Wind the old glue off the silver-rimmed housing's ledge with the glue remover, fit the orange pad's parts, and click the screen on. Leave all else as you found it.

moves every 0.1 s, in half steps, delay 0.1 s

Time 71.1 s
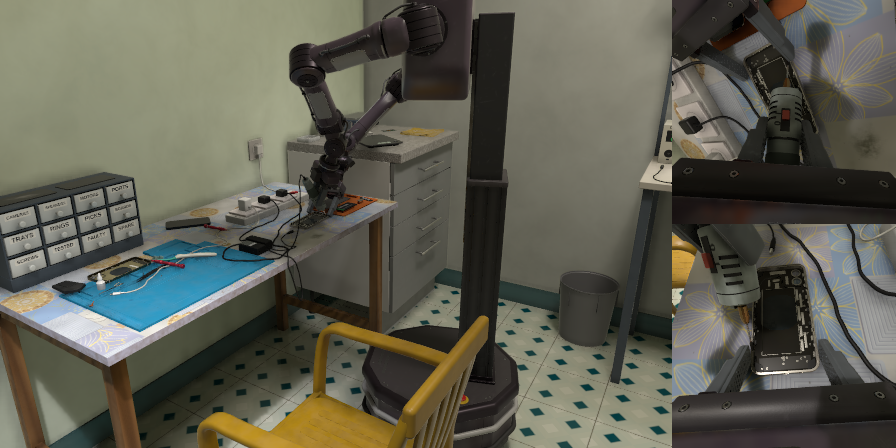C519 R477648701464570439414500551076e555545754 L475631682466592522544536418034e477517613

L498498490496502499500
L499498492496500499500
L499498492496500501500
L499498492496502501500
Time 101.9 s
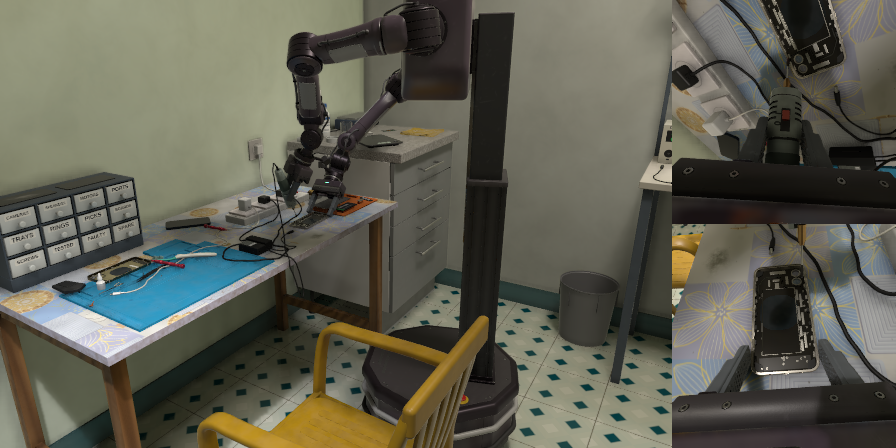C519 R476648701464570439414500551076e555545754 L451624675457590507541526412034e476510615

hold
R501498497500500500510 L506496498503496501500
L510496498508492504500
L517496500515486505500
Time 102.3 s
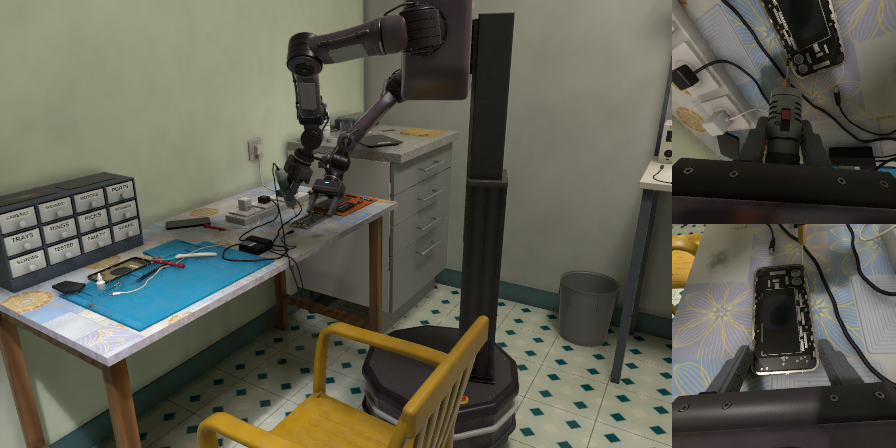C519 R476648701464570439414500551076e555545754 L451624675457590507542526413034e476510615

L520494501522480507500
L527492503527474509500
L531492504529470511500
L533490503532468512500e501534474
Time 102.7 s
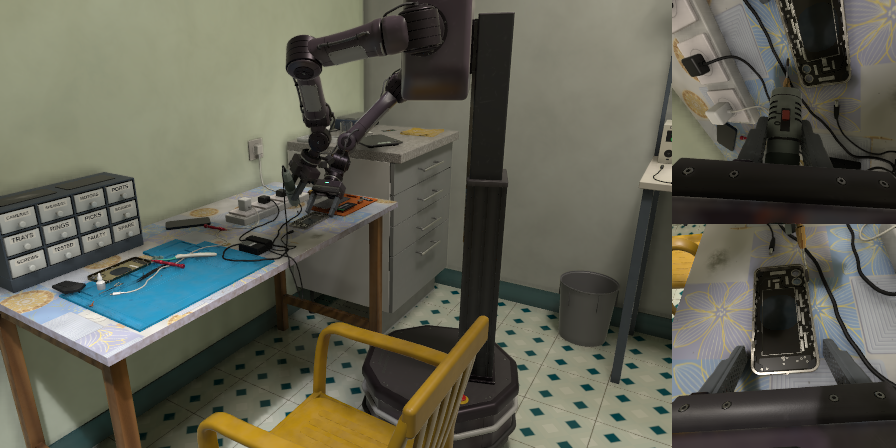C519 R476648701464570439414500551086e555545754 L455623676451586513552541425034e475512611

R502496499 L535490502534468511500e504536477
R502484499 L534490500534468511500
R501470497 L533490503535468513500
R499450498498504501500 L533490503533468514500
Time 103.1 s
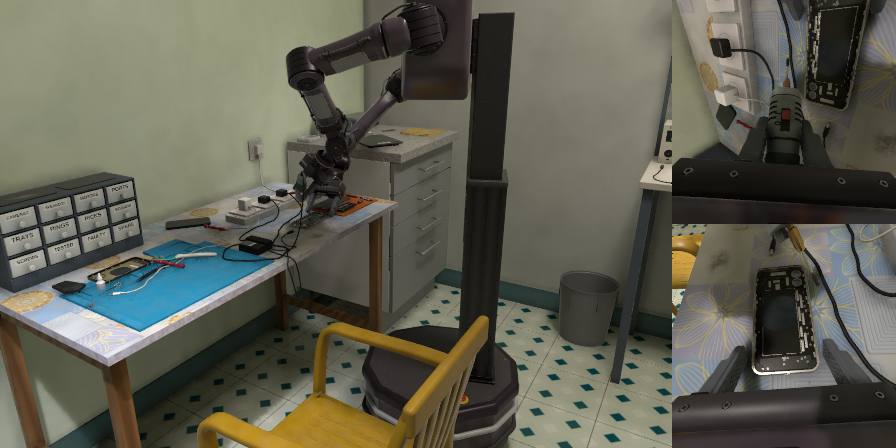C519 R477647701464570438414501551086e555544754 L463622677440577520563561452034e476520607

R499436496493512498500 L532490501532468512500
R496436495483528495500 L528490501529472509500
R493442492472542493500 L523492498522478507500
R491446493467548491500 L516494498515486507500
